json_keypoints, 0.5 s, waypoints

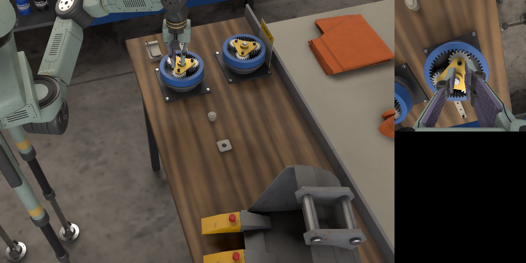R 674 87 129, 0 -1 -100, -92 39 0, 16. Base. Camera 336 -988 1181, 22 58 -79, 94 -35 0
{"arm": {"points": [674.3, 87.9, 249.1, 690.5, 79.9, 129.1, 657.1, 94.1, 129.1]}, "base": [0.0, 0.0, 0.000]}

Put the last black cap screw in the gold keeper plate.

{"arm": {"points": [727.9, 243.2, 232.6, 745.1, 239.4, 112.5, 709.4, 246.0, 112.7]}}
